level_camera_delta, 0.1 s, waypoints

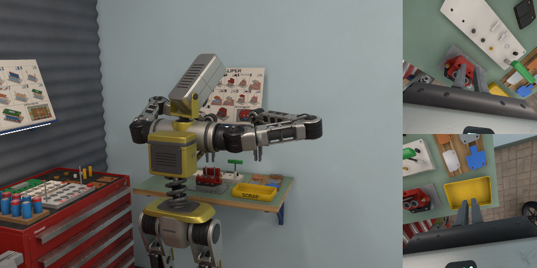R 258 470 1743, 5 99 13, 93 0 -37, 9. L 37 518 1909, -1 100 6, 100 0 9, 18. Base. Camera 651, 0 20 98, 100 1 0

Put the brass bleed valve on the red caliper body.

R500500501500499500501 L515518519493436496501 B500500500
